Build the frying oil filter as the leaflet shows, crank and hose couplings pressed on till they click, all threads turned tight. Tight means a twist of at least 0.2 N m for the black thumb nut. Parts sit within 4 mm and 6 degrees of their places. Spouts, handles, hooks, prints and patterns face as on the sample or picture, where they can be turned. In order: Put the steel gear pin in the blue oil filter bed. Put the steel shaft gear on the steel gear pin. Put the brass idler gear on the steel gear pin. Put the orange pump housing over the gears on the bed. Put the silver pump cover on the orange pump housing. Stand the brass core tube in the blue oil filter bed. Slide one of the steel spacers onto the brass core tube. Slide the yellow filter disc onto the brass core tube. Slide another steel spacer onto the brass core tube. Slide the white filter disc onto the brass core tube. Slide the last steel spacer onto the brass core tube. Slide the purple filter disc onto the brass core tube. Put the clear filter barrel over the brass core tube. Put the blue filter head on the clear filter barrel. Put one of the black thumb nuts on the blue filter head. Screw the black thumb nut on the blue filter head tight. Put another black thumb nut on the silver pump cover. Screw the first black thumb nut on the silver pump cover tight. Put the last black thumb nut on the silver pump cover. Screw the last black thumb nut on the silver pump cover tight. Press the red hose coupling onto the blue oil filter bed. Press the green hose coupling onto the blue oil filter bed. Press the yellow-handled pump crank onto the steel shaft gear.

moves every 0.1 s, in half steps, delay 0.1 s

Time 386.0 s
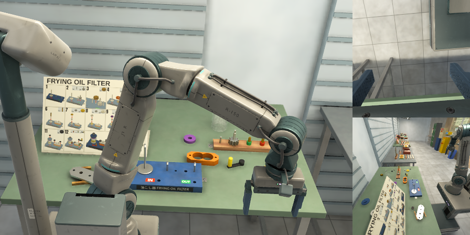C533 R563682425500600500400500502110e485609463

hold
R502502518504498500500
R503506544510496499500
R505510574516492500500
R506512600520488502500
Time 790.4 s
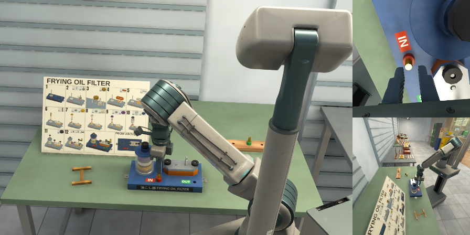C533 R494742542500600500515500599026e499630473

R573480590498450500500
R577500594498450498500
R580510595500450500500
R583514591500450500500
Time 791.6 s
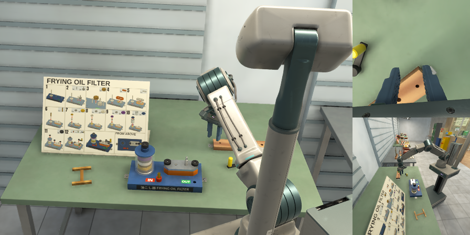C533 R550744592500600499419501558032e536644516

R615514539500448502500
R613514535500452500500
R605514534500454500500
R582512527500462500500
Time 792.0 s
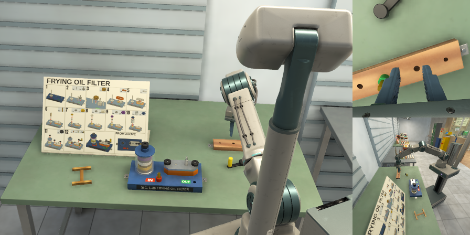C533 R578748601500600499402500519032e560654526

R559508519502474500500
R529502511502488500500
hold
R498500500500500500500
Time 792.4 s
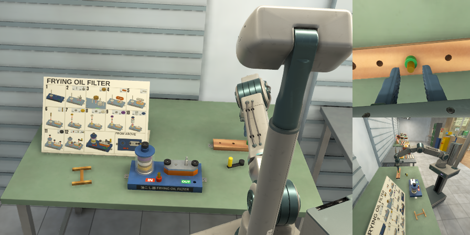C533 R589749605500600500400500503032e566657527

hold
R500502500
R500516500
R498530500
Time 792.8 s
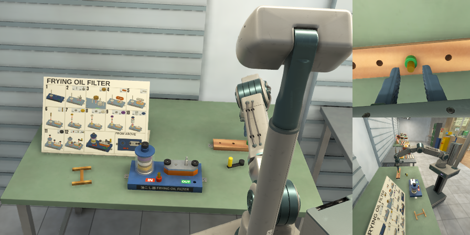C533 R589750605500600500400500503032e566658527

R498534500
R500530498
R500516498
R500506500
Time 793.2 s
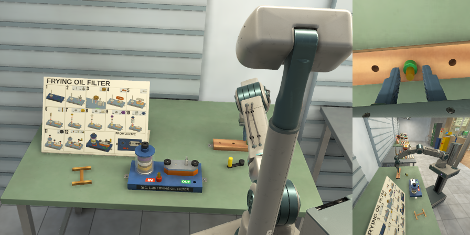C533 R589756605500600500400500503032e567661528

hold
R500500500500500500468
hold
hold
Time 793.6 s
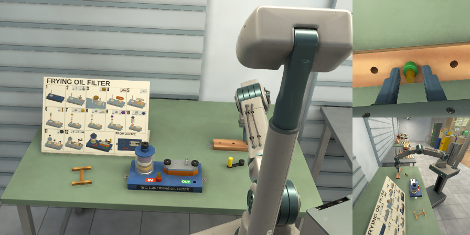C533 R589756605500600500400500503012e567662528

hold
hold
hold
R498470498e489482495
R493438493
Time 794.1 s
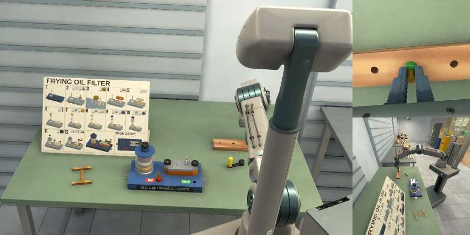C533 R589754605500600500400500503011e566660528

R472420469
R451422443
R429444424
R417470411
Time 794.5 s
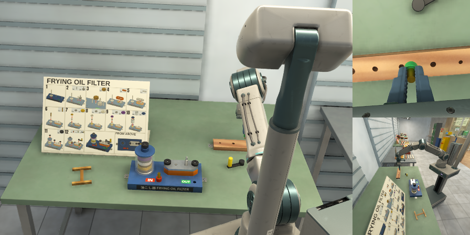C533 R579739594500600501400500503011e556640520

R414488405
R414494405
R414496405e443444440
R412496406
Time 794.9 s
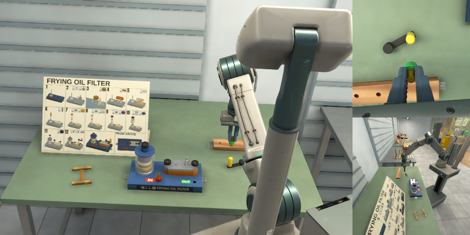C533 R562738576500600500400500503011e547628510

R412498406
R412498406
R414500405
R415506407
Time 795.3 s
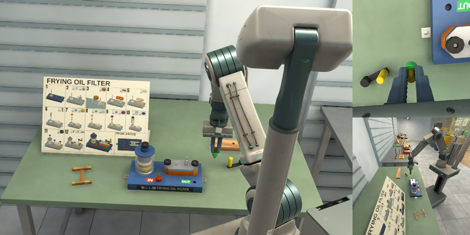C533 R543737556500600500400500503011e536617496

R421528415
R431548428
R456556455
R481552478
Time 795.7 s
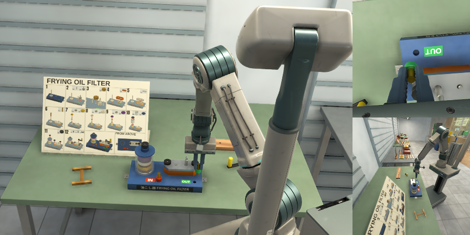C533 R526746537500600500400500503011e526616488

R495532493
R500510500
R500500500
hold
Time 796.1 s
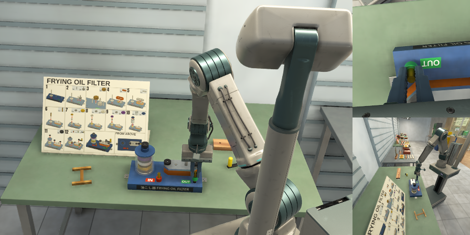C533 R525750537500600500400500503011e526618490

hold
R500500504
R499500506
hold
R500504502
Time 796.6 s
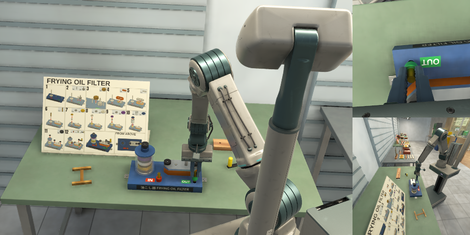C533 R525751537500600499400500503011e526618490

R500516500
R500524500
R500516500
hold
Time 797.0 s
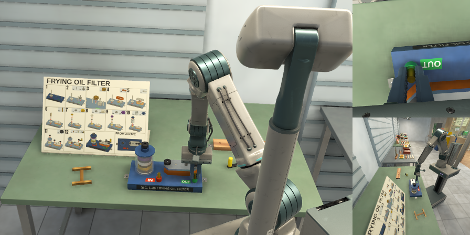C533 R525753537500600499400500503011e525620492

hold
R500510500
R500514500e492510503
R500516500
R500518500
R500524500
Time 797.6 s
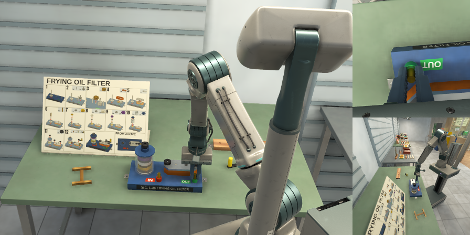C533 R525754537500600500400500503011e524620492

R500528502
R500530500
R500536500
hold
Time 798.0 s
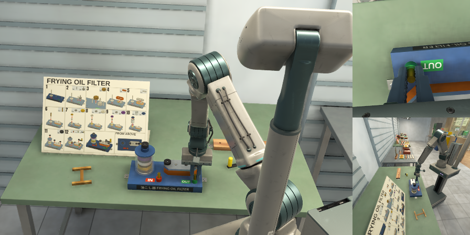C533 R525755537499600500400499503011e525621493

R498538500
hold
hold
R498518500
R498502500
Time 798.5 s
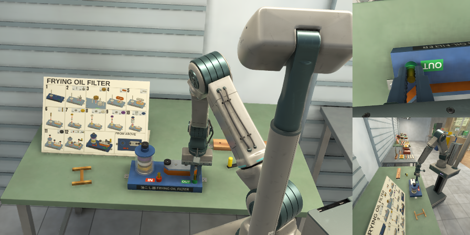C533 R525755537499600500400499503011e525621493

R498498500
hold
hold
R500498502500500500510
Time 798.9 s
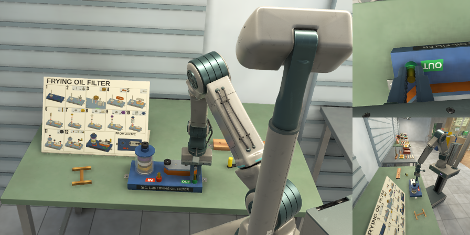C533 R525755537500600500400500503011e524621492

R500498502500500500509
R500498500
hold
hold
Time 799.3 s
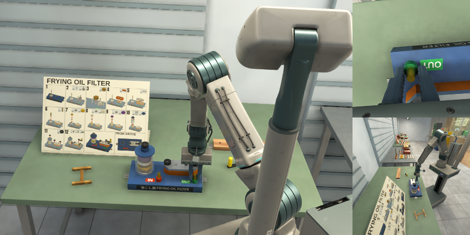C533 R525754537500600500400500503020e524621492

R500500500
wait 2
R500474500
R502444504
R520426514500498500500
R542428529500496500524
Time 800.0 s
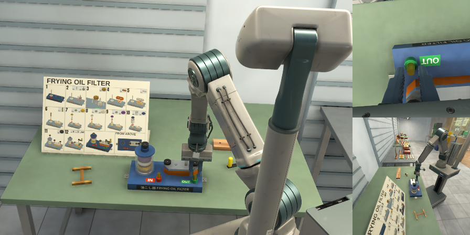C533 R526746538500600500400500503020e527615487

R566462549500496500500
R586498562500496500500
R593520570500496500500
R595528569500496500500
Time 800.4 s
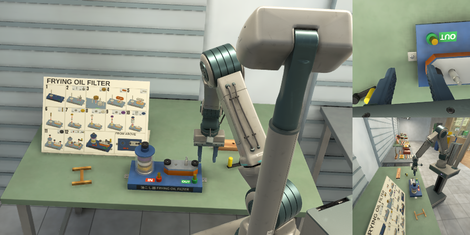C533 R541740549500600500400500500044e536616494

R593530568500494500500e542542566
R593530568500494500500
R590530564
R583526559502496500500
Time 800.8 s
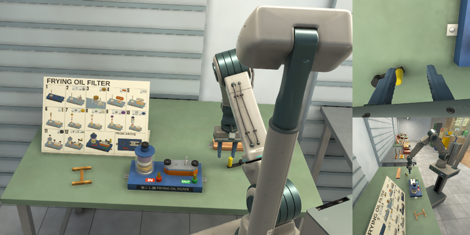C533 R562746564500600499400500496044e547625508

R566520549
R544514533500498500500
R522508516
R507502505
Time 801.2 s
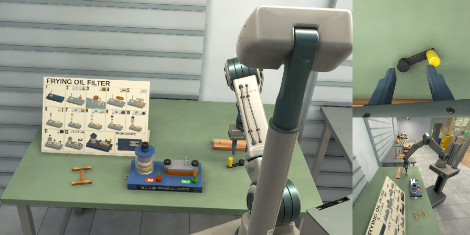C533 R574750573500600500400500494044e553631513

hold
hold
R509514507
R516528512
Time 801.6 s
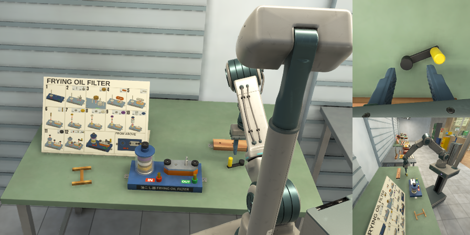C533 R575750574500600500400500494044e554631514

R511542511
R502550504
R500548500
R500538500
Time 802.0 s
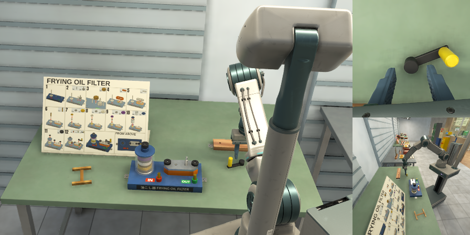C533 R577759576500600500400500494044e556638518

R500520500
hold
R500500498
R500500500500502500468
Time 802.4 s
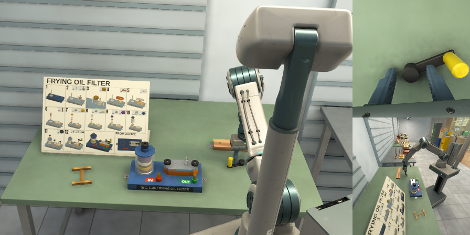C533 R577764576500600500400500494044e556641520

hold
hold
hold
hold
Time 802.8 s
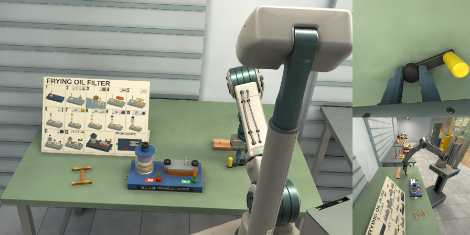C533 R577764576500600500400500495022e556641520

hold
R500482498500484500500
R496462498500468500500
R487446495500450500500e499460476
R477442491500436500500
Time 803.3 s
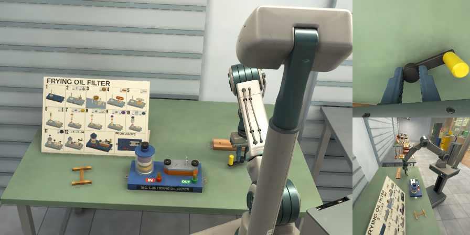C533 R576759575500600500402500478022e557638518

R464446486500430500500
R453452481498428500500
R445462478498426500500
R439472477500426500500
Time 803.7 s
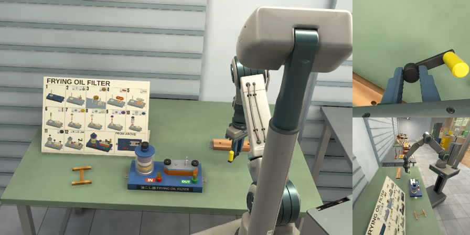C533 R566746571500600500433500426022e556626510

R437478477500428500500
R437482475498428500500
R435482475498428502500
R435482475500428502500
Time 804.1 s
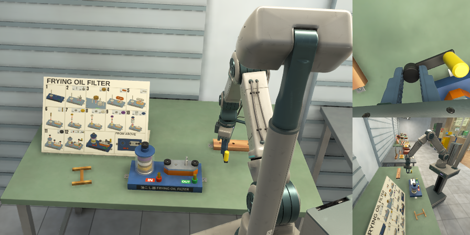C533 R552742566500600500482500402022e555620505

R437480475500428500500e488482481
R437480475500428500500e486484482
R435482475498426500500
R437482475498426502500
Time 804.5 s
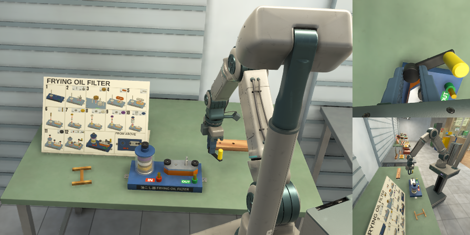C533 R540738561500600501530501405022e553617502

R437482475500428502500
R437484475500428500500
R435490477500430500500
R441496479498434502500
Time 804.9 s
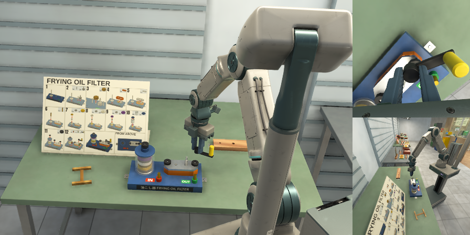C533 R524735555500600501580501440022e552615499

R458506483498448502500
R475514491500464500500
R487510495500482500500
R496504498500494500500
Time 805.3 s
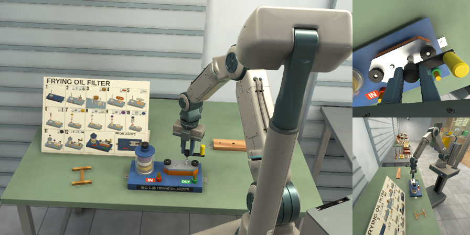C533 R517736553499600500594501466022e551616500

hold
hold
R502500500
R502502500
R502512500
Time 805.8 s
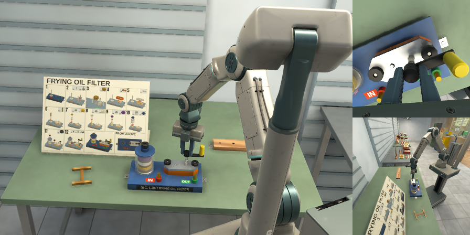C533 R517737553499600500594501466022e551616500

R500522500
R500516500
hold
hold
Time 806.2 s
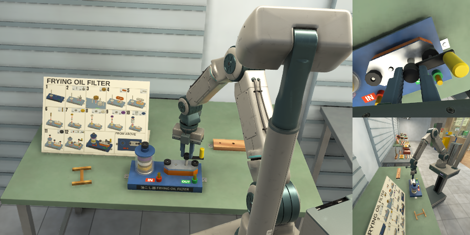C533 R517740553499600500594501466022e550618502

R500508500
R500516500
R500516500
R500512500
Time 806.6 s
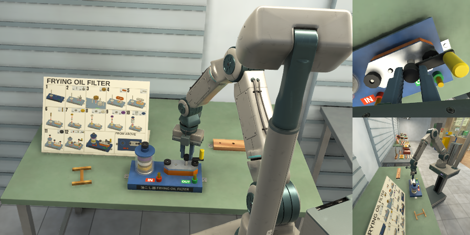C533 R517741553499600501594501466022e550618503

R500518500
R502526500
R502534500
R502540500
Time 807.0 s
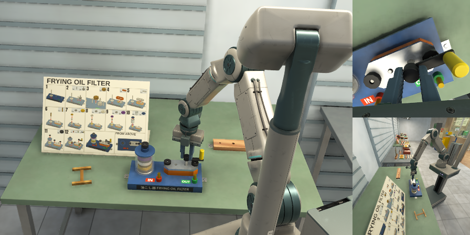C533 R517742553499600501594501466022e550619503

hold
hold
R500518500
R500500500
R500496498
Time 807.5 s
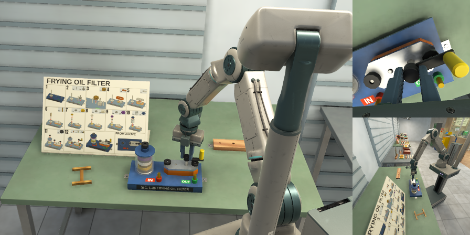C533 R517742553499600501594501466022e550619503

R502496498
hold
hold
R500496500500500500510
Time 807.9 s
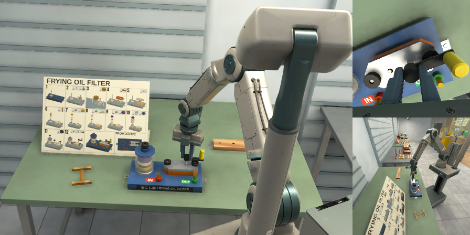C533 R517741553499600501594501466022e551619503

R500496500500500500509
hold
hold
R500502500
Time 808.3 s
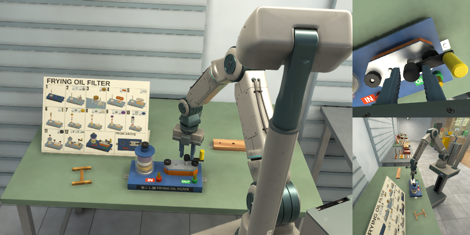C533 R517741553499600501594501466031e551618502

hold
hold
R500474500e498486486
R500444500
R500414498
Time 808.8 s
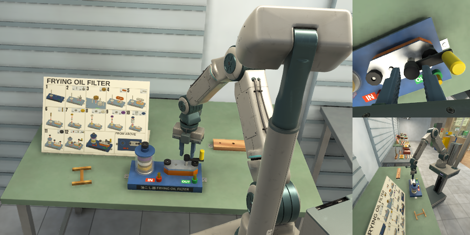C533 R517737553499600500594501466031e550617501

R502400498
R505402489
R511420477498500498540
R521458453498500498540
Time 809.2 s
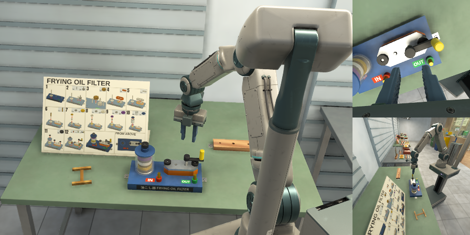C533 R519715550500600500594500466049e555606488

R527492438500500500531
R527506438
R520508451
R511506473
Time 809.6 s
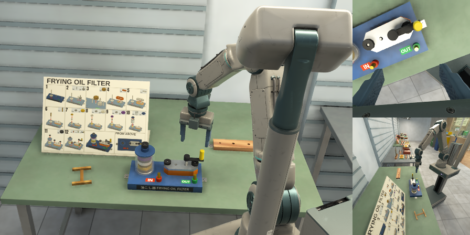C533 R524715538500600501594500466080e558600479

hold
hold
hold
hold
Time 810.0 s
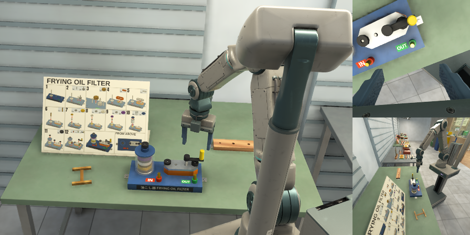C533 R524715537500600500594500466080e558600479

hold
hold
hold
hold
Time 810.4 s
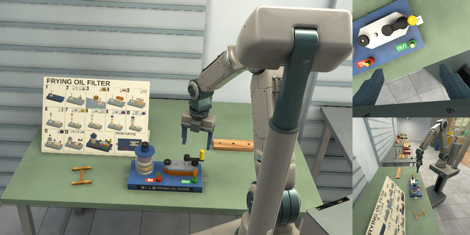C533 R524715537500600500594500466080e558600479

hold
hold
hold
hold
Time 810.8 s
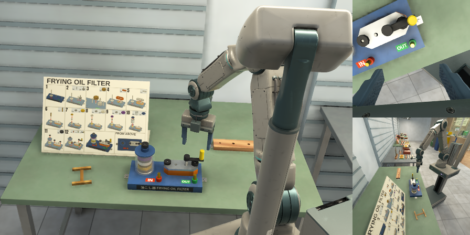C533 R524715537500600500594500466080e558600479

done
